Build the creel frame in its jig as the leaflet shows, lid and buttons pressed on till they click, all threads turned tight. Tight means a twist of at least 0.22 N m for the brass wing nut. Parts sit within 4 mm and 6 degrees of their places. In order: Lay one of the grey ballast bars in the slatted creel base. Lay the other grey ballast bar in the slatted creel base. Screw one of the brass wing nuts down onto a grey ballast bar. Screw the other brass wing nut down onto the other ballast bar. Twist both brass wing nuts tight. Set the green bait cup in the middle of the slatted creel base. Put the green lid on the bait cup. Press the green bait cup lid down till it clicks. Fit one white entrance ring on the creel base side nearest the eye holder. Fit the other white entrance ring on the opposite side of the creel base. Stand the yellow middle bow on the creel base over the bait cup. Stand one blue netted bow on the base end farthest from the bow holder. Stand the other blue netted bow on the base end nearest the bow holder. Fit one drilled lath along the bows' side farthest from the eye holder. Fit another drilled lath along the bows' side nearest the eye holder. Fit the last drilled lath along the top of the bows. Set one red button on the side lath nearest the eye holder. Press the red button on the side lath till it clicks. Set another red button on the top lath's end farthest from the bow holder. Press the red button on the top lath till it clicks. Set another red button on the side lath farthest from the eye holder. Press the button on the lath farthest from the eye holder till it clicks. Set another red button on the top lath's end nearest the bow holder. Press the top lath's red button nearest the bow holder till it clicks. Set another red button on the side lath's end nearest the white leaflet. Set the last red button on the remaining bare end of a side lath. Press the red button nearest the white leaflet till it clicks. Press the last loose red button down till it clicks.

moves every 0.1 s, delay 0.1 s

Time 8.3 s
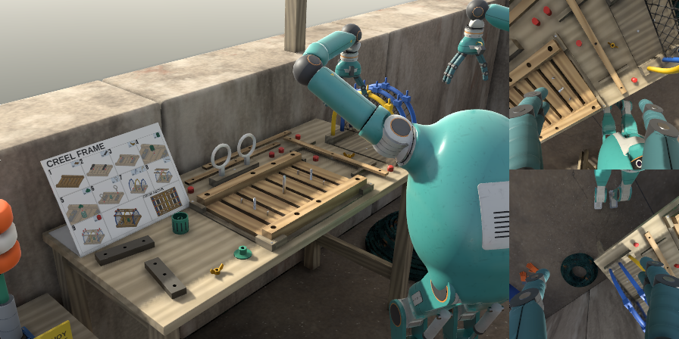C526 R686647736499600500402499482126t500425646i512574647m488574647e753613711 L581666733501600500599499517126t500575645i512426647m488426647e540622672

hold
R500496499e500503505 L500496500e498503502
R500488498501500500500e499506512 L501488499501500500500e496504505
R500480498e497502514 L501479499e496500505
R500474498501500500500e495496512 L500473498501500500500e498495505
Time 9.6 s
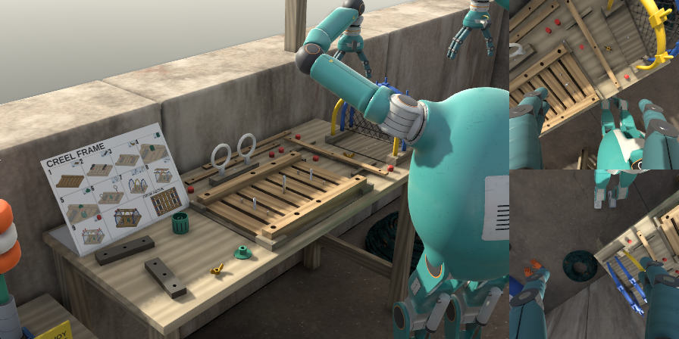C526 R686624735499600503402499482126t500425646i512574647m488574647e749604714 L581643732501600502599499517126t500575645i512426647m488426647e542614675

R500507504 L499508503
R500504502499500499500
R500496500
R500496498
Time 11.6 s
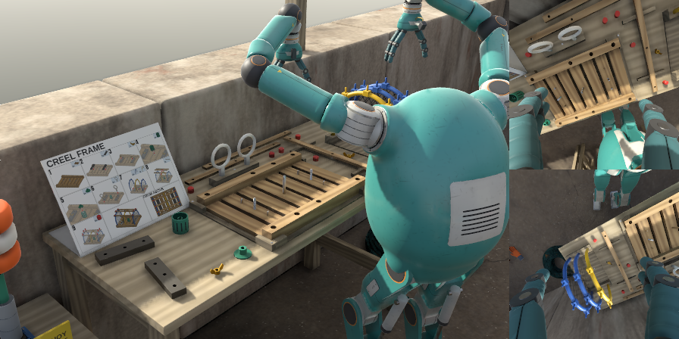C526 R627626732500600500407500463126t500425646i512574647m488574647e696602721 L525645709501600500593499536126t500575645i512426647m488426647e501615646

B502536526
B503534525
B503532524
B502529522
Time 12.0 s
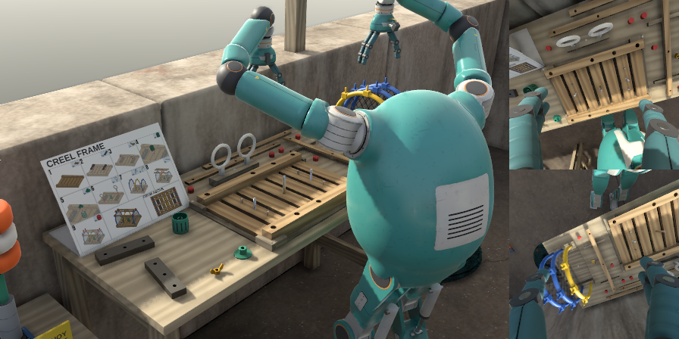C526 R604625726500600500410500456126t500425646i512574647m488574647e672602721 L503645695501600500590499543126t500575645i512426647m488426647e485615631

B502526520
B502523517
B501520514
B501516511
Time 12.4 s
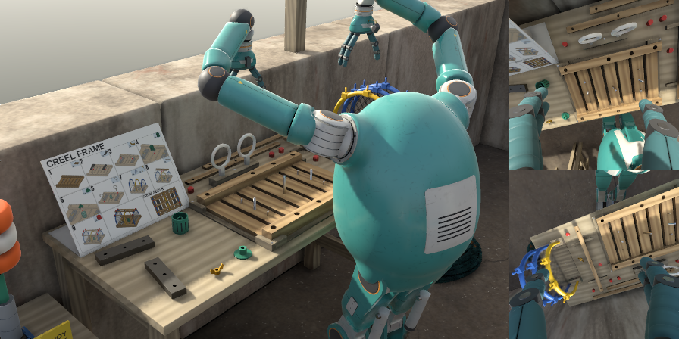C526 R587625722500600500413500451126t500425646i512574647m488574647e655602721 L489645685501600500587499549126t500575645i512426647m488426647e473615619

B501511509
B501507506
hold
hold
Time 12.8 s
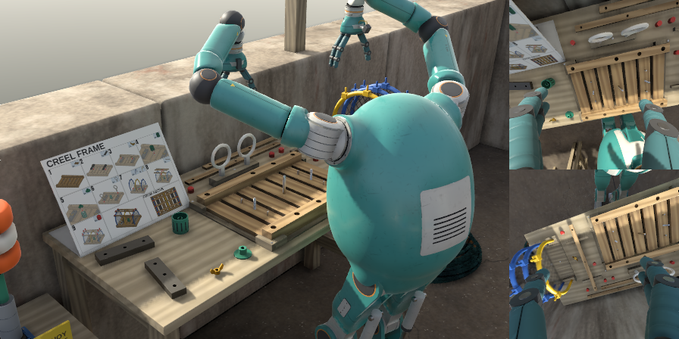C526 R580625719500600500414500449126t500425646i512574647m488574647e647602720 L483645680501600500586499551126t500575645i512426647m488426647e468615613

hold
hold
hold
hold
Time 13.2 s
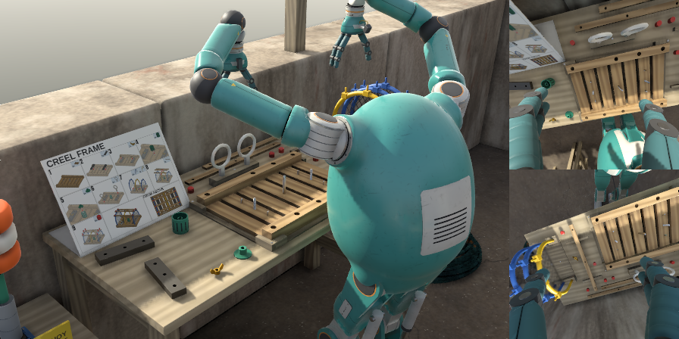C526 R581625720499600500414500449126t500425646i512574647m488574647e647602720 L483645681501600500586499550126t500575645i512426647m488426647e468615613

hold
hold
L491509490500496500500t500492500i500509500m500509500e496497485
L480518480500492500500t500488500i500512500m500512500e492499470
L470526470500487500500t500489500i500511500m500511500
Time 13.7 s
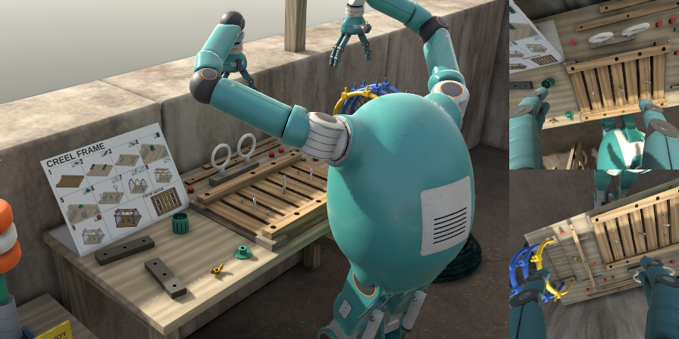C526 R581626720499600500414500449126t500425646i512574647m488574647e647602720 L482646679500600500585500552126t500573646i512428647m488428647e467614611

L465531465500483500500t500491499i500511499m500511499
L463535463500481499500t500493500i500511500m500511500
L463533463500479500500t500494500i500511500m500511500
L462533462500477500500t500494500i500512500m500512500
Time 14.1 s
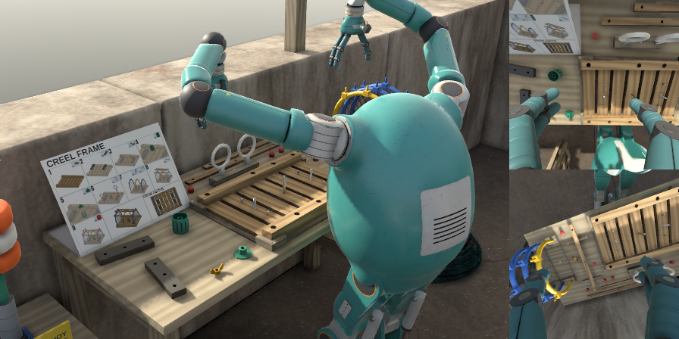C526 R580626720499600500414500449126t500425646i512574647m488574647e647602720 L467659665501600500570499571098t500559646i512444647m488444647e463618592

L463533463500476500500t500493500i500511500m500511500
L463534463499475500500t500492500i500505500m500505500
L463534463499475500500t500492500i500504500m500504500
L463534462500474500500t500491500
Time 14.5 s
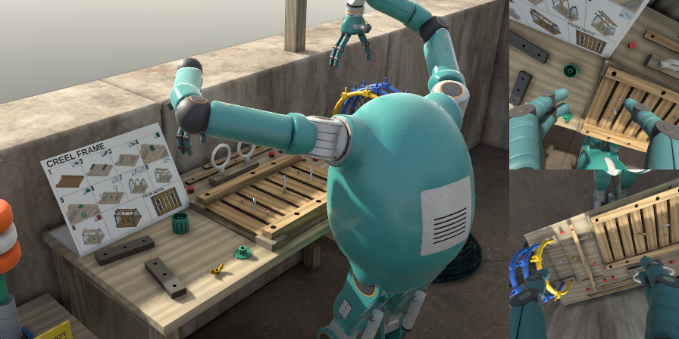C526 R581625720499600500414500449126t500425646i512574647m488574647e647602720 L451674648501600500540500592078t500552646i512456647m488456647e463622575

L463533462500474501500t500499500i500505500m500505500
L463533463499474501500t500487499i500514499m500514499
L463534463499475500500t500498500i500501500m500501500
L463534463500476500500t500499500i500497500m500497500
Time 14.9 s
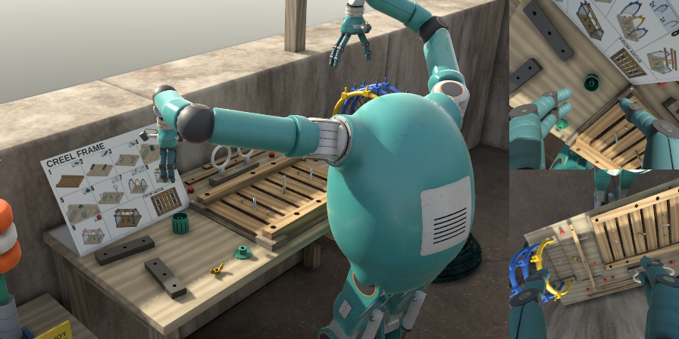C526 R581625720499600500414500449126t500425646i512574647m488574647e647602720 L434689632501600500501500600065t500544646i512462647m488462647e465623565

L463534462500476501500t500503500i500493500m500493500
L463534462500478501500
L463534463500480501500
L465537465499482501500
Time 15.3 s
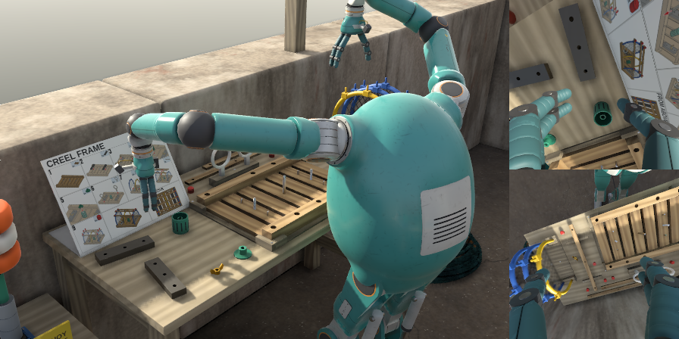C526 R581625720499600500414500449126t500425646i512574647m488574647e647602720 L418704615501600500465501594066t500543646i512459646m488459646e465626562

L468538468499485501500
L477537477500490500500e494517513
L487531486500495500500e495514512
L494517495500498501500e498509505
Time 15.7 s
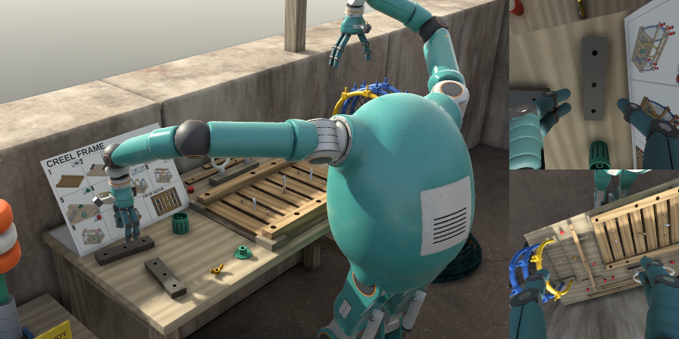C526 R580625720499600500414500449126t500425646i512574647m488574647e647602720 L404721602502600500445501583067t500543646i512459646m488459646e462633566

hold
L500500499
L501501500
hold
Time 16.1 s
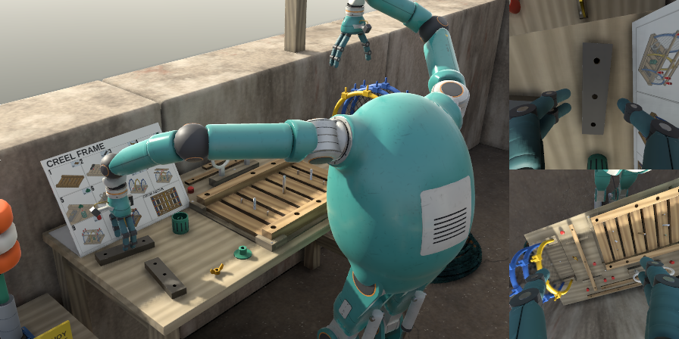C526 R581625720499600500414500449126t500425646i512574647m488574647e647602720 L403725600501600500443501582067t500543646i512459646m488459646e462636568

hold
L500510502t500495500i500505500m500505500
L501520503
L501520502t500495500i500505500m500505500
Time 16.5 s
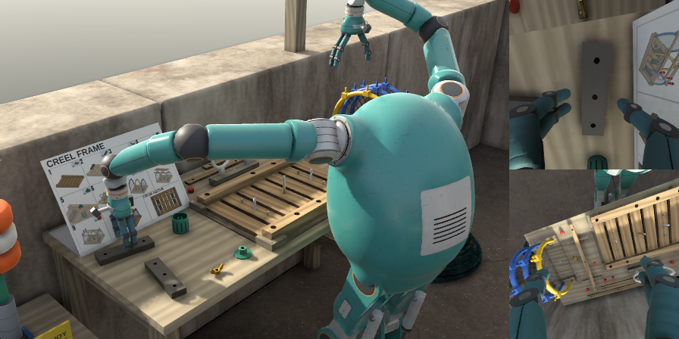C526 R581625720499600500414500449126t500425646i512574647m488574647e647602720 L403727601501600500443501582065t500542646i512459646m488459646e462637568

L500513500t500495500i500505500m500505500
L500507500t500495500i500505500m500505500
Lt500495500i500505500m500505500
Lt500495500i500505500m500505500
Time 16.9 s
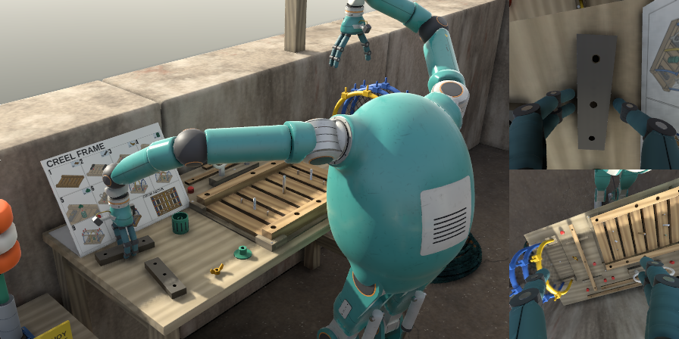C526 R580625720500600500414500449126t500425646i512574647m488574647e647602720 L403733601501600500443501582053t500535646i512465646m488465646e461640570

Lt500495500i500505500m500505500
Lt500495500i500505500m500505500
Lt500495500i500505500m500505500
Lt500494498i500504499m500504499
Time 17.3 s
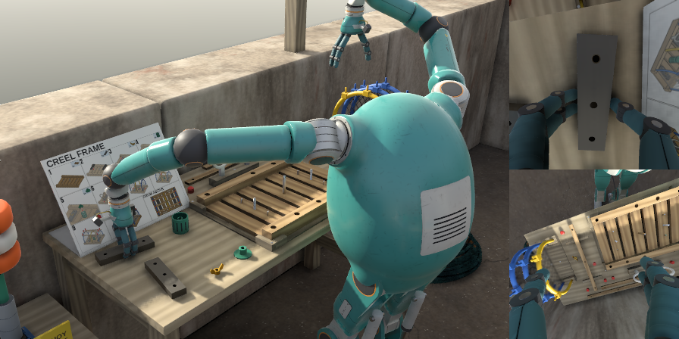C526 R581625720499600500414500449126t500425646i512574647m488574647e647602720 L403733601501600500443501582042t500530646i512470647m488471647e461640570

Lt500480493i500515496m500515496
Lt500468486i500525492m500525492
Lt500464483i500528490m500528490
Lt500464483i500529490m500529490
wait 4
L500498500
hold
hold
L503483502
L508469506500501500500
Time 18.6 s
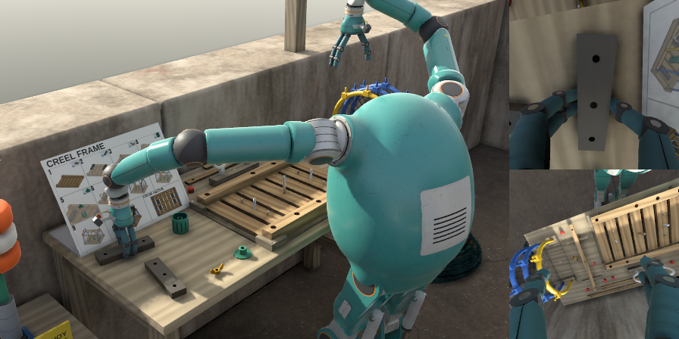C526 R580625720500600500414500449126t500425646i512574647m488574647e647602720 L403733601501600499443501582037t500527645i512473646m488473646e461640570

L519462516501503501500
L532464524501506500500
L539470529500508500500
L541478531500509500500
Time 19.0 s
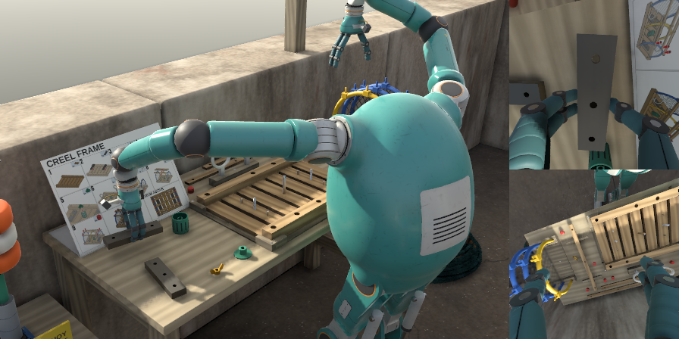C526 R580625719500600500414500449126t500425646i512574647m488574647e647602720 L412721607501600500448500585037t500527645i512472647m488472646e463631564

L543486532500510500500
L544489532501511499500
L544490532501511499500
L544491532500511500500
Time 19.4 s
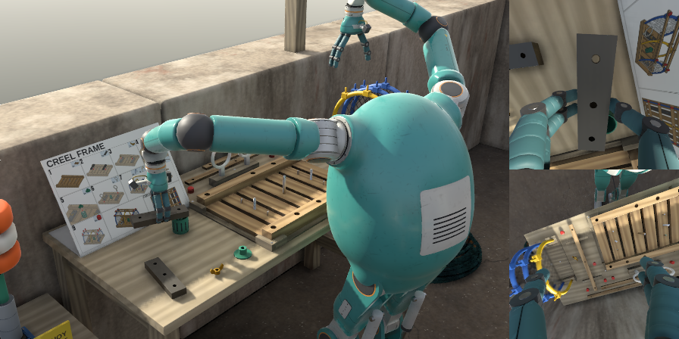C526 R580625720500600500414500449126t500425646i512574647m488574647e647602720 L430715621500600500461500592037t500527645i512472647m488472647e465627562

L544491532500512500500
L545492532500513499500e495502516
L545492533500514499500e494503521
L544491532500514499500e494504523
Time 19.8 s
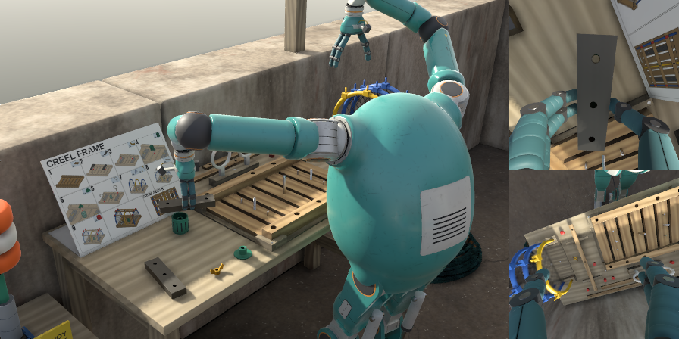C526 R580625720500600500414500449126t500425646i512574647m488574647e647602720 L449712635500600499479501598037t500527645i512472647m488472647e463627567

L544491532501513500500e494507524
L544491531501513500500e495507529
L545493531500514499500e495507533
L544491533501514499500e497507537
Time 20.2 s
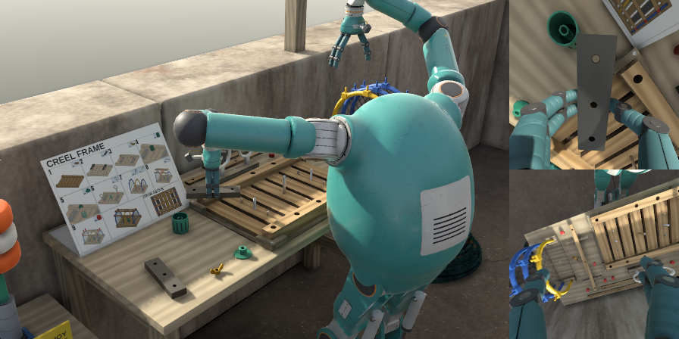C526 R580626720500600500414500449126t500425646i512574647m488574647e647602720 L469710648500600499499501600037t500527645i512472647m488472647e461630578

L545493531500514499500e498508540
L544491532500514500500e501506542
L543491531500514500500e504506545
L544491532501514500500e507505546
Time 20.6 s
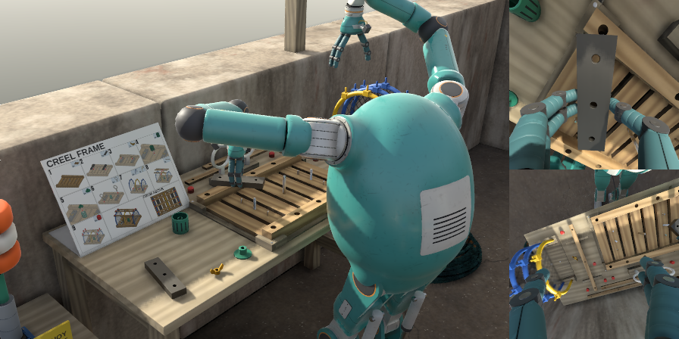C526 R580626720500600500414500449126t500425646i512574647m488574647e647602720 L488708663500600499521501598037t500527645i512472647m488472647e460634595

L544493531500513500500e510506547
L544492532500513500500e515504548
L544493532501513499500t500465484i500530489m500529489e518503547
L545495531501513499500e521503546
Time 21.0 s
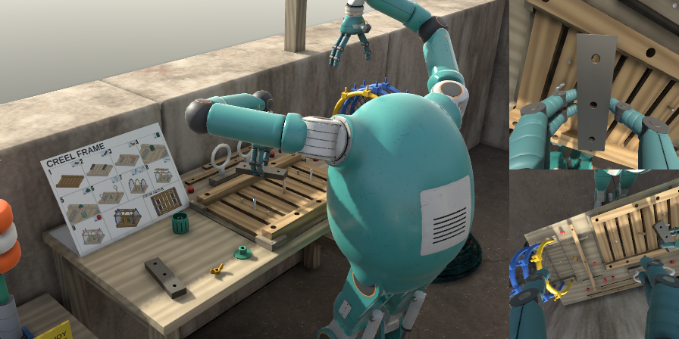C526 R580625720500600500414500449126t500425646i512574647m488574647e647602720 L507705677500600499541501591037t500527645i512472647m488472647e465637617

L544498531500512500500e525505546
L543498532501511500500e529504544
L544500531501510500500e532504541
L544502530500510500500e535505539
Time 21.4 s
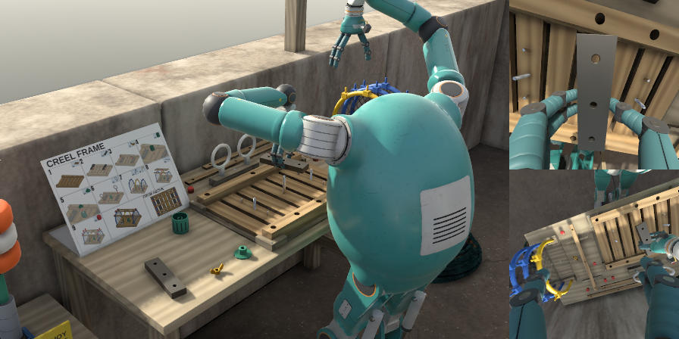C526 R580625720500600500414500449126t500425646i512574647m488574647e647602720 L526705691500600500557500582037t500527645i512472647m488472647e476639637

L544504531501510500500e537506536
L541510529501508499500e537509532
L531516522501506499500e530512523
L519518514501503500500e520512514
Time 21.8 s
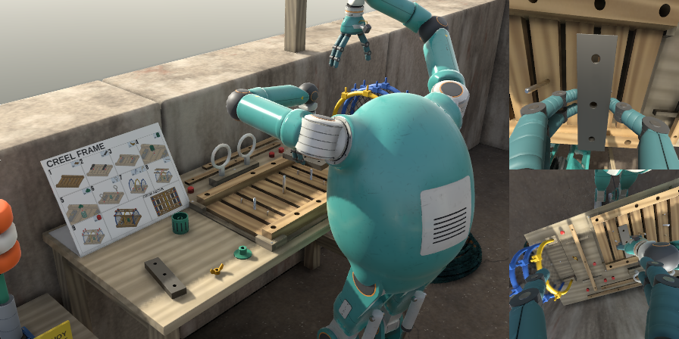C526 R581626720500600500414500449126t500425646i512574647m488574647e647602720 L546709704501600499568500573037t500527645i512472647m488472647e492642653

L508512505501501500500e510507506
Le502502501
L499496500
L500497499500500500500
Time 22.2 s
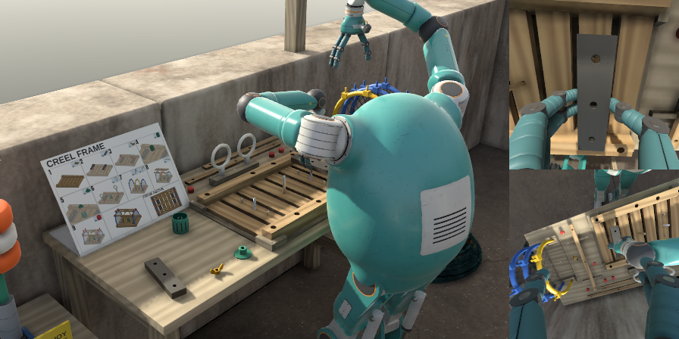C526 R580625720499600500414500449126t500425646i512574647m488574647e647602720 L551715708501600500570500571037t500527645i512472647m488472647e497646656

hold
L498498500500500501500
L497501501499500502500
L497504500
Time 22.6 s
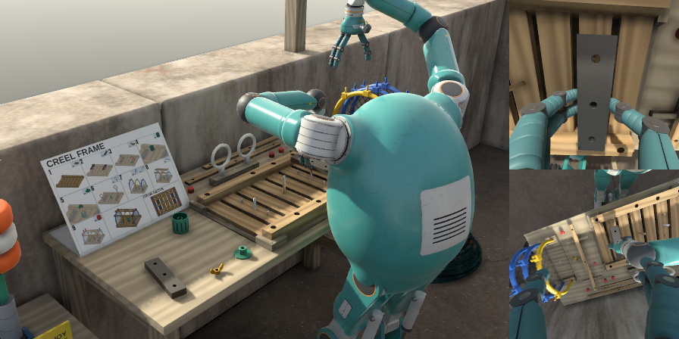C526 R580626720500600500414500449126t500425646i512574647m488574647e647602720 L550715708500600500570500571037t500527645i512472647m488472647e497646656

L500506500
L500508500
L500509499
L500511499
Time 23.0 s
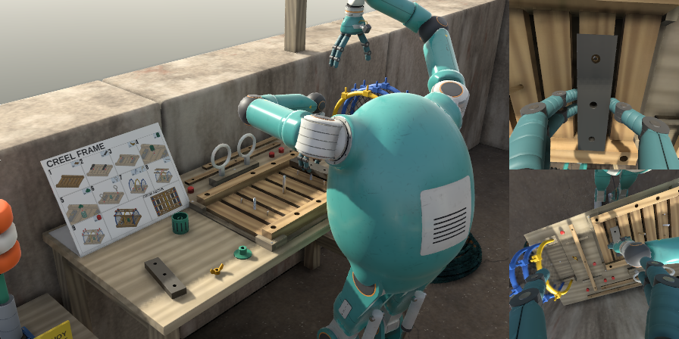C526 R580626720500600500414500449126t500425646i512574647m488574647e647602720 L550719708499600499570501571037t500527645i512472647m488472647e498648657

L500513500
L500514500
L500512500
L501505500
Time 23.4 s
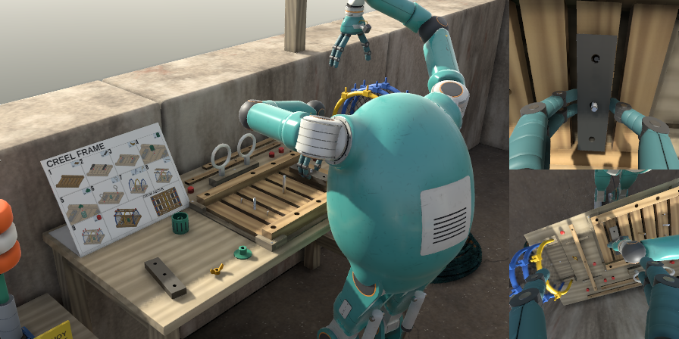C526 R580626720500600500414500449126t500425646i512574647m488574647e647602720 L549726708499600499570502571037t500527645i512472647m488472647e499652657

L501499499
hold
hold
hold
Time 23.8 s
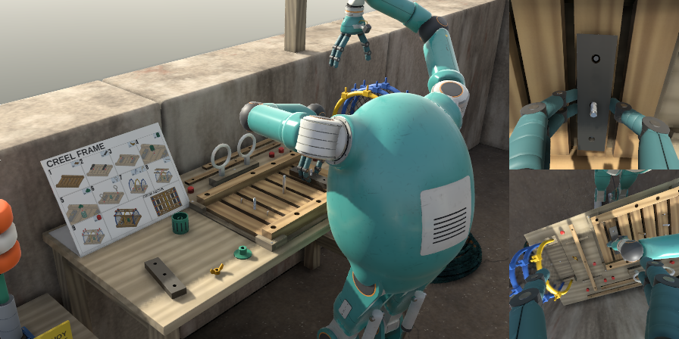C526 R580626720500600500414500449126t500425646i512574647m488574647e647602720 L550728708499600499570502571037t500527645i512472647m488472647e499653657

hold
L500498500
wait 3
R495506508500498500500t500508500i500492500m500492500e499498499 L499502499t500482494i500516495m500516495
R489514518500495500500t500512500i500488500m500488500e497495498 Lt500499500i500501500m500501500
R486519525500491500500t500511500i500489500m500489500e495496498 L499501499t500501500i500498500m500498500
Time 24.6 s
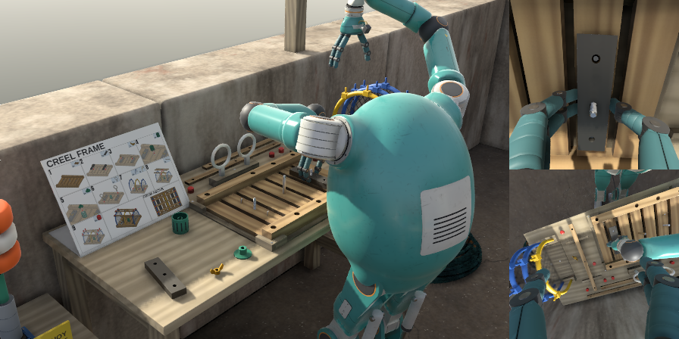C526 R580627721500600500415500448126t500427646i512572647m488572647e646602720 L550729708499600499570501571038t500527645i512472646m488473646e499654657

R486523530500489500500t500509499i500490499m500490499e494500500 L499500499t500502500i500497500m500497500
R488524532501487501500t500507500i500489500m500489500e492507504 L500498500t500502500i500496500m500496500
R491529534500484500500t500506500i500489500m500489500e491515508 L500495499t500507500i500493500m500493500
R495529535500482500500t500506500i500488500m500488500 L500485500t500514500i500489500m500489500
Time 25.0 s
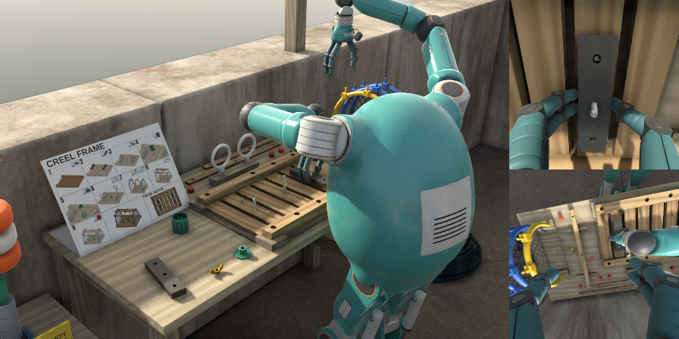C526 R574637734500600500424500435099t500441646i512556647m488556647e643603720 L550729708499600499570502571044t500531645i512470647m488470646e499654657

R500531535501481500500t500507500i500489500m500489500 L499477500t500511500
R507531533501480501500t500507500i500489500m500489500 L497467497t500506500
R514532531500480500500t500508500i500488500m500488500 L493463491
R519532528500482500500t500509500i500488500m500488500 L481470477
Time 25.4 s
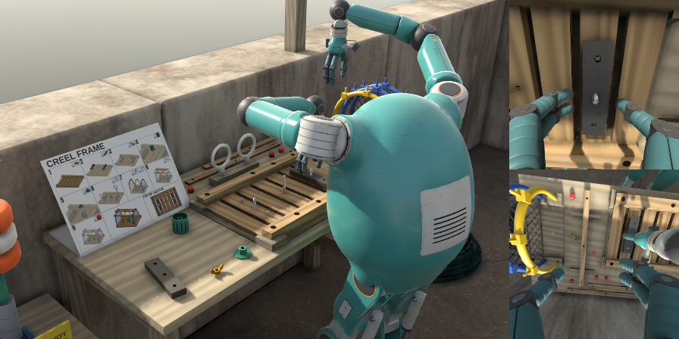C526 R574650749500600500446500416078t500448646i512543647m488543647e641611724 L549719707499600499570501571066t500543645i512460647m488460646e497648656

R522532525501484500500t500509500i500488500m500488500 L468481461500501500500
R524533521501486500500t500509500i500488500m500488500e520514503 L462488454500502500500
R524534517500488500500t500510500i500494500m500494500e519514502 L462492453499502500500
R523537515500491500500t500512500i500495500m500495500e519515501 L462496452499502500500
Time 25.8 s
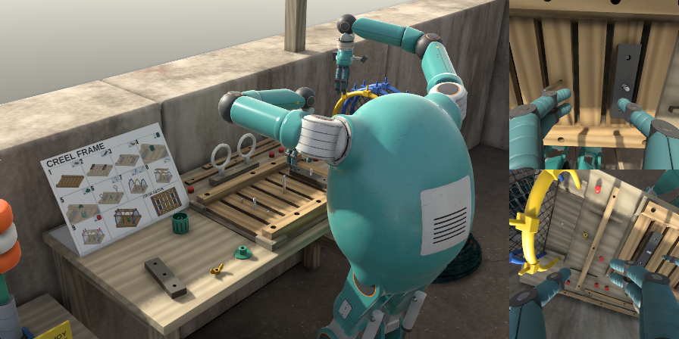C526 R583665760500600500468500405053t500459646i512529647m488529647e648619726 L537709693499600500571501570066t500543645i512459647m488459646e482641644

R521540513500493500500t500512500e518518501 L462499452499502500500
R516542508500495500500t500502499i500497499m500497499e515522502 L462502453499502500500
R512544505500497500500t500506498i500493498m500493498e511522502 L461503453499502500500
R507546502500498500500t500503499i500498499m500498499e506520502 L462504453499502500500
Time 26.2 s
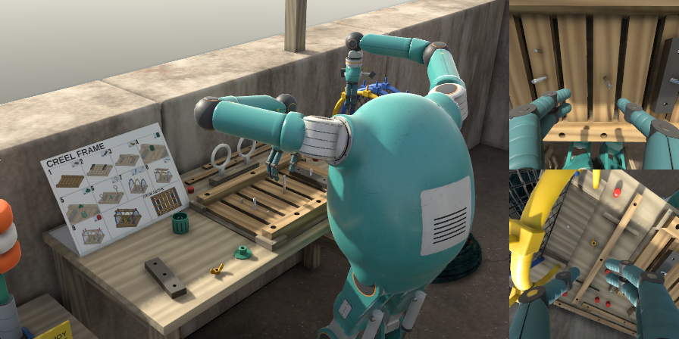C526 R592682766500600500479500402036t500471646i512524647m488524647e655627727 L520708672499600500573501568067t500543645i512459647m488459646e467638622

R502546501t500509498i500495499m500495499 L462504453499502500500
R500547500t500513497i500493498m500493498 L462504452499502500500
R500547499t500501501i500503501m500503501 L462504453500502500500
R501545499 L461504453500503500500
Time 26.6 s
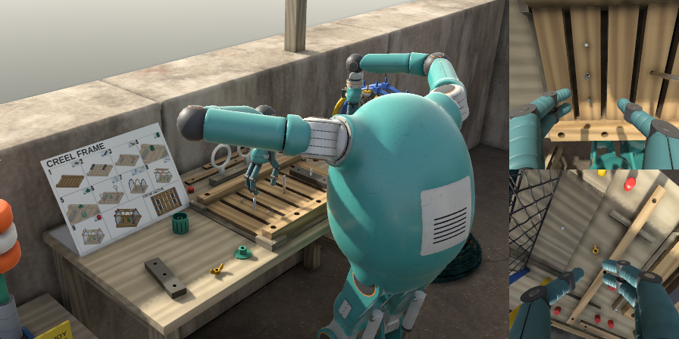C526 R594703767500600500481500402022t500479643i512518645m488518645e657636728 L503710651499600499575501566067t500543645i512459647m488459646e460634594

R500541500 L461504453499503500500
R500534500e496514501 L461504453499502500500
R500527500e496510500 L461504453499502500500
R500515500 L461504452500502500500
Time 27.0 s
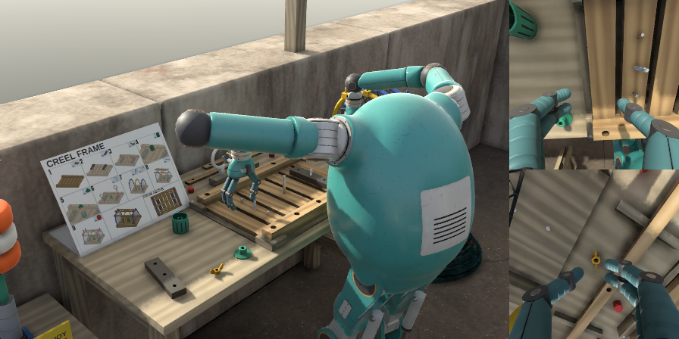C526 R594721766500600500481500402030t500476645i512523646m488523646e655645728 L486712630500600499578501563067t500543645i512459647m488459646e464626565

L462504452500502500500
L462504452499503500500
L461504453e524485473
L461504453500502500500e522489477
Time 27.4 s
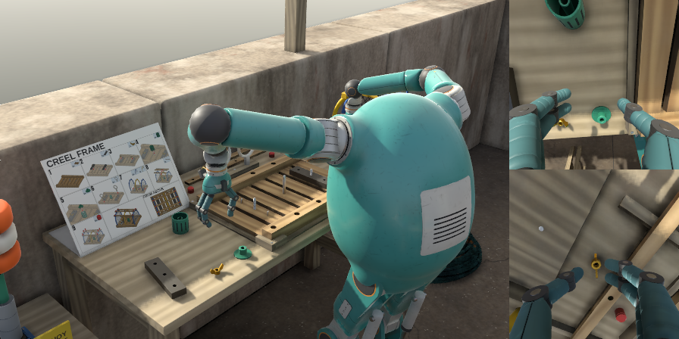C526 R594725766500600500481500402030t500476645i512523646m488523646e654647728 L470714609500600499580500560067t500543645i512459647m488459646e476615547

L462504453500503500500e518491483
R500498501 L462504452e513493488
L462506452499502500500e508496492
L462508453e503500496
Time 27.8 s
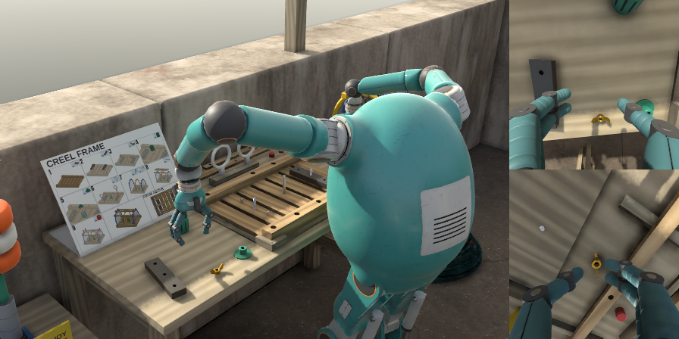C526 R594725767500600500481500402030t500476645i512523646m488523646e655646728 L453716588501600499581500558067t500543645i512459647m488459646e484611539

L464513456499502501500
L474519468
L484522480
L493514491500501500500
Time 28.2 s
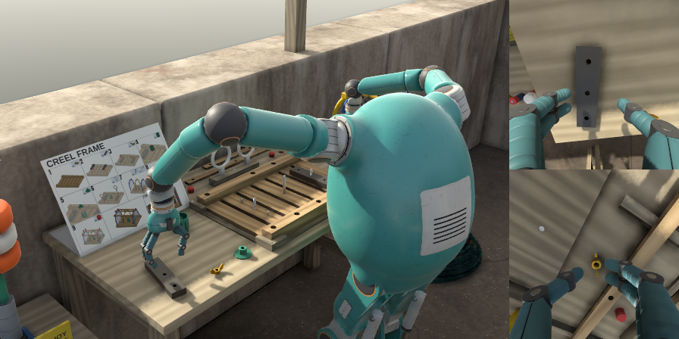C526 R594725767500600500481500402030t500476645i512523646m488523646e654646728 L438722570500600499582500557067t500543645i512459647m488459646e483613539

L498504498
hold
hold
hold
